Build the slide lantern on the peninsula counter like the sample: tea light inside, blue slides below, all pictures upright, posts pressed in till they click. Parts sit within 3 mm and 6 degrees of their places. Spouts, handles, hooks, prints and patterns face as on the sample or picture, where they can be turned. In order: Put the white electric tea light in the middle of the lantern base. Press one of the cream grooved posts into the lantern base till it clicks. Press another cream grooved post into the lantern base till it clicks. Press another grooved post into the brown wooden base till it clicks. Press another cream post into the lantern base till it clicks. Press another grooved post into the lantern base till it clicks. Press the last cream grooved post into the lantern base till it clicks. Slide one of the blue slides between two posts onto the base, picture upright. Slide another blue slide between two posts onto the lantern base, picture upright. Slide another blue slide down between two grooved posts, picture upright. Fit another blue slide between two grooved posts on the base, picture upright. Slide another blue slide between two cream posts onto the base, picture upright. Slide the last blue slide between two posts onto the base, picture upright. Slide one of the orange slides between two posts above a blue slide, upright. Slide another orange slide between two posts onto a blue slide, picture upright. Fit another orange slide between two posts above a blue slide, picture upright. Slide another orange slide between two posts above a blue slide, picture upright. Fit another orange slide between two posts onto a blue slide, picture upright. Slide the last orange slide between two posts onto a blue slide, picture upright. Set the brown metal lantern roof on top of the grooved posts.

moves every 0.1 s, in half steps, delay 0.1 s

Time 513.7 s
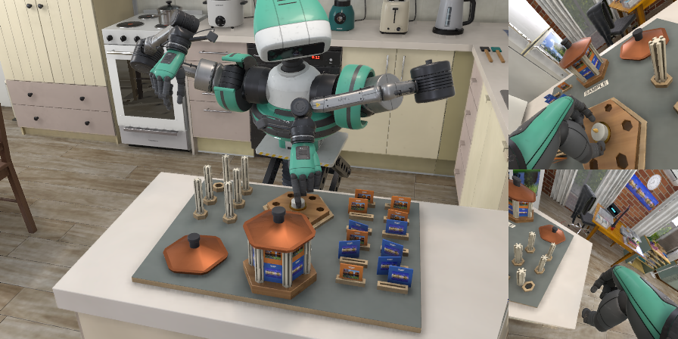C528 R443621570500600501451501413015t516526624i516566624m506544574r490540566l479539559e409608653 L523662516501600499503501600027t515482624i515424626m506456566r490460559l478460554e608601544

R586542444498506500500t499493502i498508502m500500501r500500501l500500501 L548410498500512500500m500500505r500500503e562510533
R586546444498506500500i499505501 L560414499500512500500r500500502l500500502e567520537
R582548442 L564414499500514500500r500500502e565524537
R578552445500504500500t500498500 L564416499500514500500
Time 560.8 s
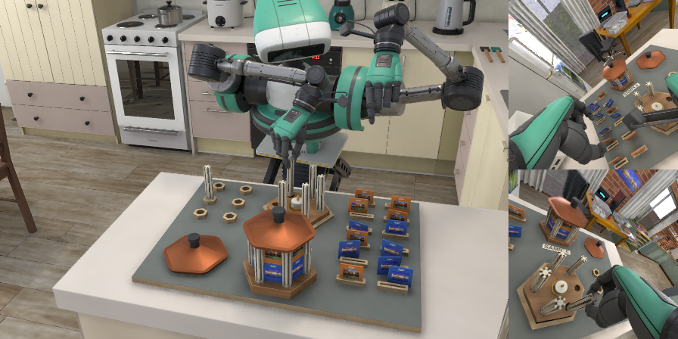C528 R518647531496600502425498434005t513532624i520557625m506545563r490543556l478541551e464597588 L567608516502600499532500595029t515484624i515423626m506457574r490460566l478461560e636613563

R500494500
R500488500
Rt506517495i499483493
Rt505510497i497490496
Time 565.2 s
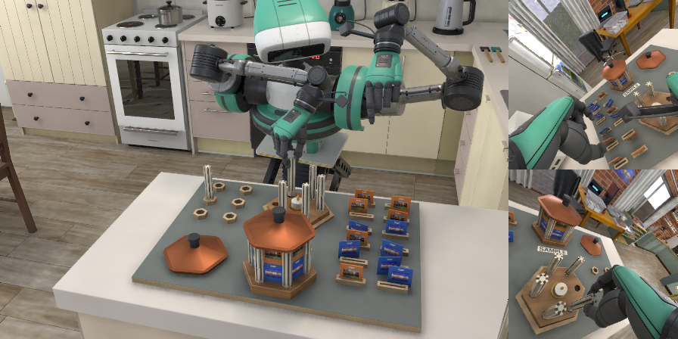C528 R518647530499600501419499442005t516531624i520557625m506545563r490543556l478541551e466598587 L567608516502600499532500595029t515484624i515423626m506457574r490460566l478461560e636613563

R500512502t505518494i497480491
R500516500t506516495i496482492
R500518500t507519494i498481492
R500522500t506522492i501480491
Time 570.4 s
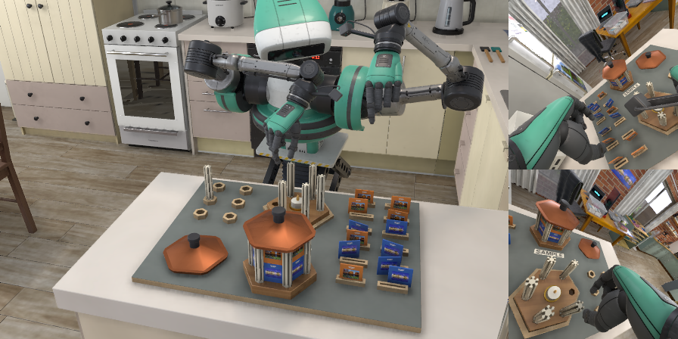C528 R510642531498600499422498437022t514521624i515570625m506544568r490541561l479539556e458593592 L567608516501600499532500595029t515484624i515423626m506457574r490460566l478461560e636613563

R396492508502494500500t501503500m500501503r500501503l500500502
R394496506502494498500m500500502r500501503l500500502
R394498506502494498500m500500502r500500502
R394500508502494500500m500500502l500500502
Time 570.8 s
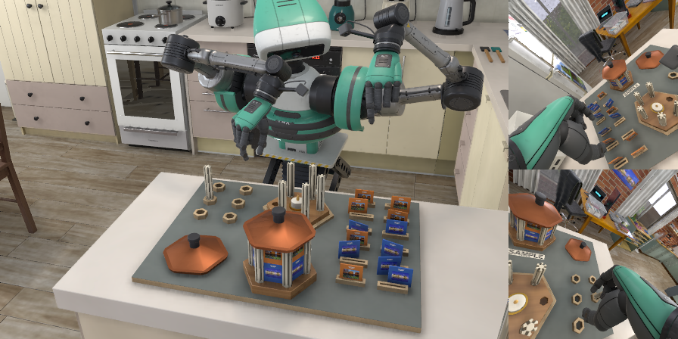C528 R492641532499600500425499434019t515524624i515570625m506544572r490541565l479539558e445593599 L566608516502600499532500595029t515484624i515423626m506457574r490460566l478461560e636613563

R396502508502496500500m500500502r500499501
R398504508502496500500
R414508506502496500500
R434512504500496500500
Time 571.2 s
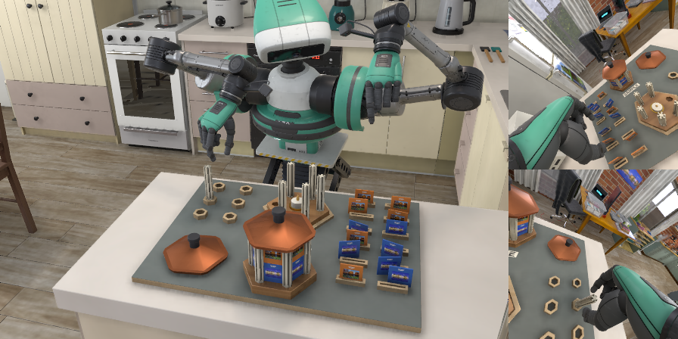C528 R471641533500600501427501431019t515524624i515570625m506544574r490540566l478539560e430597609 L566608516501600499532500595029t515484624i515423626m506457574r490460566l478461560e636613563

R462514502
R484516502
hold
R502506500
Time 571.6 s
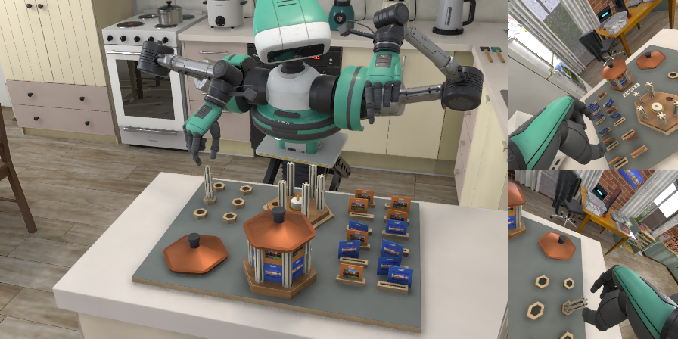C528 R464645534500600501428501430019t515524624i515570625m506544574r490540566l478539560e424600614 L566608516502600499532500595029t515484624i515423626m506457574r490460566l478461560e636613563

hold
hold
hold
R500514500500502500500
R500528500498504500500t500502500i500498500
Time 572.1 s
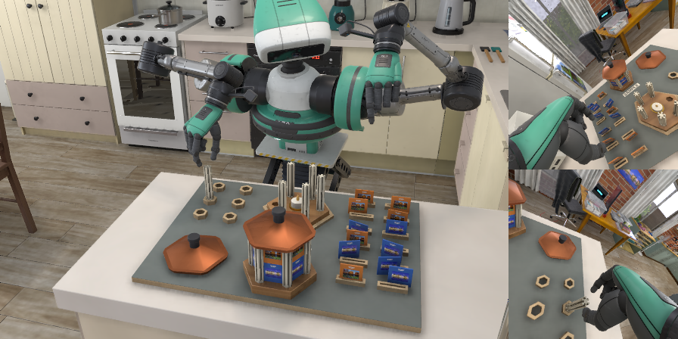C528 R464645534500600501428501430019t515524624i515570625m506544574r490540566l478539560e424600613 L566608516502600499532500595029t515484624i515423626m506457574r490460566l478461560e636613563

R500536500t500504500i500496500e498508496
R500530502t500504500i500495500e498506498
R500516502t500504500i500495500
Rt500503500i500495500
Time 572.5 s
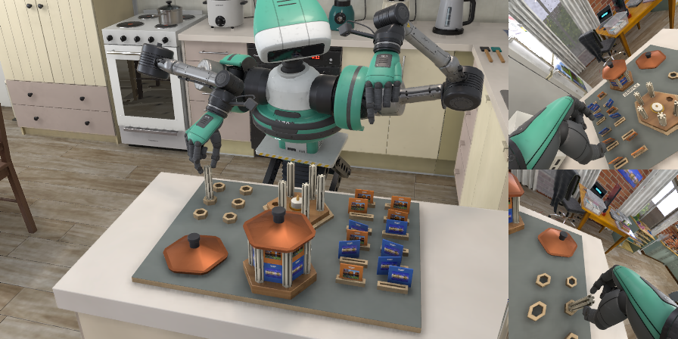C528 R464651534500600500427500432014t515527624i515567625m506544574r490540566l478539560e423602613 L566608516502600499532500595029t515484624i515423626m506457574r490460566l478461560e636613563

Rt500503500i500495500
Rt499503500i500495500
R502500500t500504500i501495500
Rt500502499i500496499
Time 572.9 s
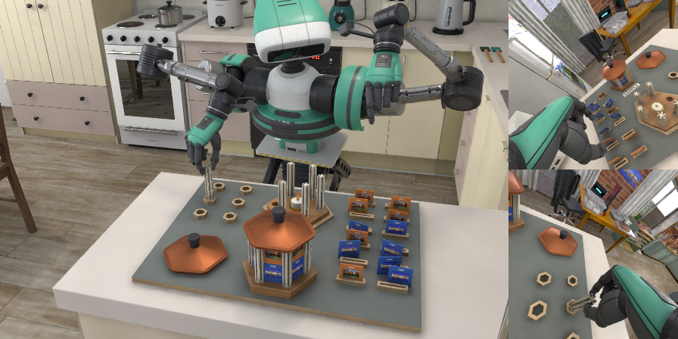C528 R464652534500600500427500432008t515530624i515561626m506544574r490540566l478539560e423602613 L566608516502600499532500595029t515484624i515423626m506457574r490460566l478461560e636613563

R500500500t501511497i502488496m500500498r500500498l501500498
R500490500t502519493i503481492m500500497r500500497
R500474500t503522492i504480491m500500497r500500497l501500497
R512462497t503523492i504479491m500500497r500500497
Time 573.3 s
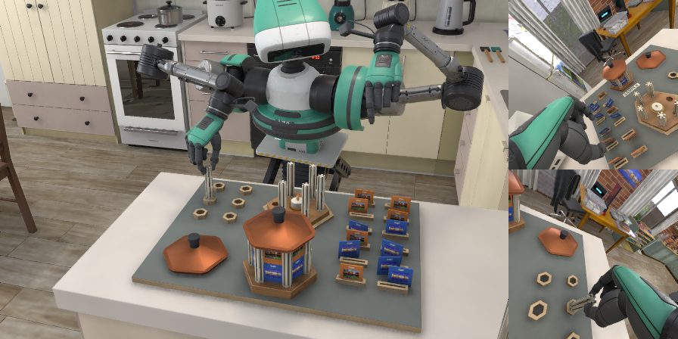C528 R464651534500600500427500432005t515531624i516559625m506544572r490540564l479539558e423602613 L566608516502600499532500595029t515484624i515423626m506457574r490460566l478461560e636613563

R533464490m500500497r500500497l501500497
R562472483m500500497r500500497
R588480474m500500497r500500497l500500498
R601486470t505521492m500500497r500501497l500500498
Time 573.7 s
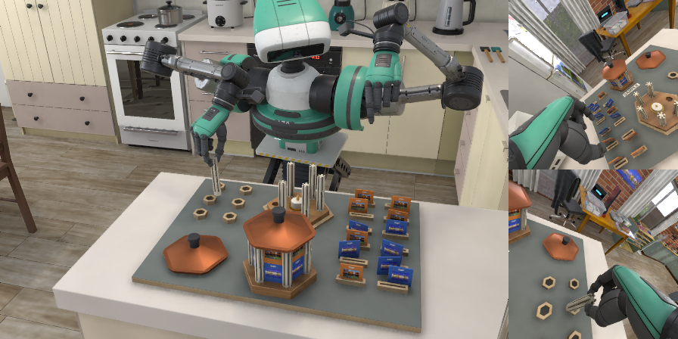C528 R470645532500600500427500432004t514533624i520559625m506544568r490540560l479539555e428599609 L566608516502600499532500595029t515484624i515423626m506457574r490460566l478461560e636613563

R605490468e582482442
R603492470t506521492m500500497r500501498l500501498
R603492470
R594496473
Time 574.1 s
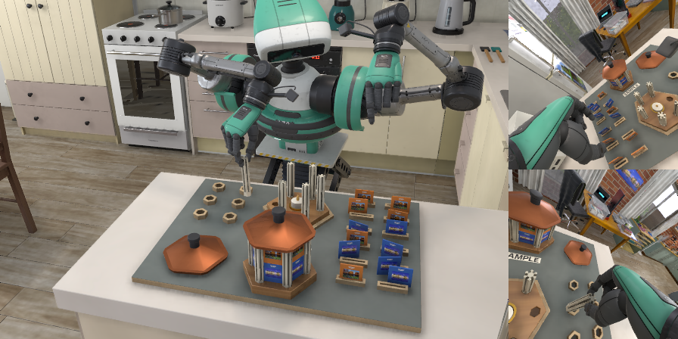C528 R494642525499600501427500432004t515533624i520559625m506544564r491541557l479540552e448595595 L566608516502600499532500595029t515484624i515423626m506457574r490460566l478461560e636613563

R580502477m500501499r499501499l500501499
R552508484
R525514493
R504514500t506521492r500502499l500501499
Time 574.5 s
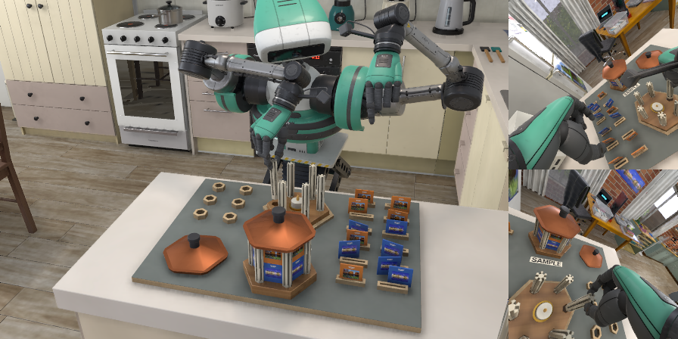C528 R507643521499600501427500432005t516533624i520559625m506545563r490542556l478541552e458596591 L567608516502600499532500595029t515484624i515423626m506457574r490460566l478461560e636613563

R498510500
R498502500
hold
hold
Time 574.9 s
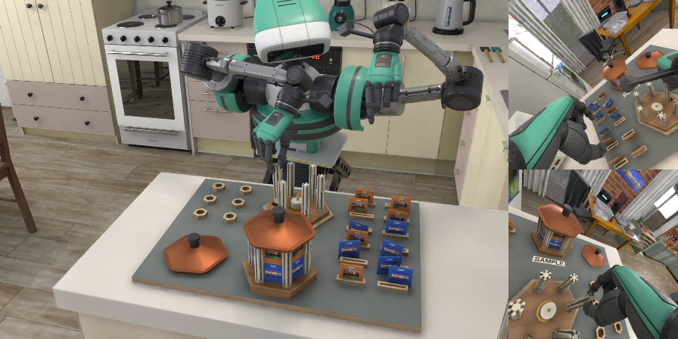C528 R508645520500600500427500432005t518532624i520559625m506545563r490543555l478542551e459597590 L566608516502600499532500595029t515484624i515423626m506457574r490460566l478461560e636613563

hold
hold
R500502502502504502500
R502504504505508507500
R502506504503508510500
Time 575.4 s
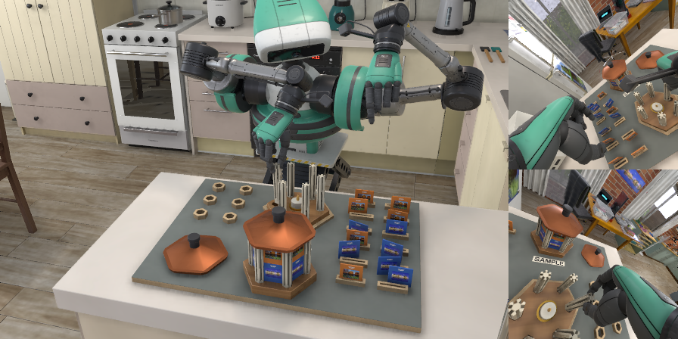C528 R508645521499600501426500432005t518532624i520559625m506545563r490543555l478542551e459597590 L566608516502600499532500595029t515484624i515423626m506457574r490460566l478461560e636613563

R502508504
R500510502500502502500
R498512500
R498512500
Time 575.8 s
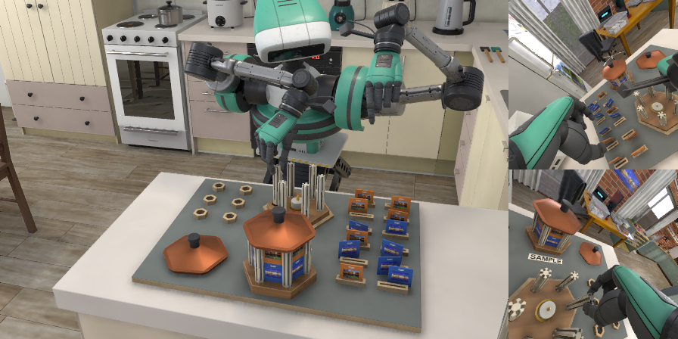C528 R508646521495600502424498435005t518532624i520559625m506545563r490543555l478542551e462597589 L567608516502600499532500595029t515484624i515423626m506457574r490460566l478461560e636613563

R500514500t505521492i500478490
R502518500
R502520500i501479491
R502524500e495520491
